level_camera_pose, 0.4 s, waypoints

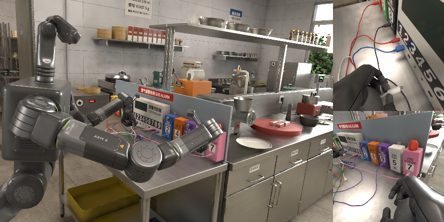R 109 394 1059, -57 74 34, 52 1 85, 10, tips 18 29 106, 17 65 108, 7 43 74, -10 40 66, -21 40 59. L -177 476 1636, 55 84 -1, 58 -39 -71, 0, tips 17 -35 106, 19 -57 109, 7 -45 62, -10 -43 56, -22 -42 51. Base. Camera 526, 1 21 98, 100 -6 0
R527598515443574534552501585010t500500500i500500500m500500500r500500500l500500500 L456619659555584499558461429000t500500500i500500500m500500500r500500500l500500500 B500500500

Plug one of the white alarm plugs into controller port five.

Rt499500500 L463622665554584497557461428000t502480487i504520486l501501501
